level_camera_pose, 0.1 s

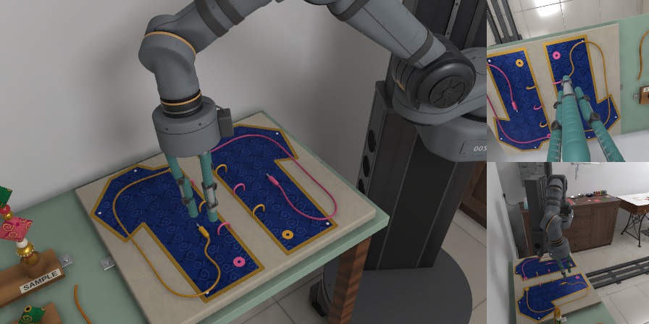R -77 631 572, 11 98 -15, -42 -9 -90, 30. Base. Camera 715, -1 67 74, 100 2 0
R481658393511598485458491410030 B500500500

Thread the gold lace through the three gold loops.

R481663393
